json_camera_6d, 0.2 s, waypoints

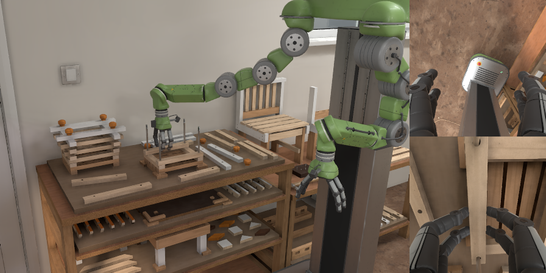R -192 49 1922, 2 96 29, 51 24 -83, 22, tips 19 -19 146, 18 19 146, -18 19 146, -18 -19 146. L 394 215 1405, -1 95 33, -77 -21 60, 126, tips 18 74 147, 18 -74 147, -18 -74 147, -18 74 147. Base. Camera 770, 1 -95 -33
{"right": {"position": [-0.192, 0.049, 1.922], "rotation": [0.861, -0.169, 0.479, 0.508, 0.240, -0.827], "gripper": 0.022, "thumb": [0.019, -0.019, 0.146], "index": [0.018, 0.019, 0.146], "middle": [-0.018, 0.019, 0.146], "ring": [-0.018, -0.019, 0.146]}, "left": {"position": [0.394, 0.215, 1.405], "rotation": [-0.641, 0.247, -0.726, -0.767, -0.213, 0.605], "gripper": 0.126, "thumb": [0.018, 0.074, 0.147], "index": [0.018, -0.074, 0.147], "middle": [-0.018, -0.074, 0.147], "ring": [-0.018, 0.074, 0.147]}, "base": [0.000, 0.000, 0.000]}

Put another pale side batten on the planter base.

{"right": {"position": [-0.192, 0.049, 1.922], "rotation": [0.861, -0.168, 0.481, 0.509, 0.241, -0.826], "gripper": 0.000, "thumb": [0.019, -0.014, 0.144], "index": [0.018, 0.011, 0.143], "middle": [-0.018, 0.011, 0.144], "ring": [-0.018, -0.011, 0.144]}, "left": {"position": [0.394, 0.215, 1.405], "rotation": [-0.641, 0.246, -0.727, -0.767, -0.214, 0.605], "gripper": 0.126, "thumb": [0.018, 0.074, 0.147], "index": [0.018, -0.074, 0.147], "middle": [-0.018, -0.074, 0.147], "ring": [-0.018, 0.074, 0.147]}, "base": [0.000, 0.000, 0.000]}
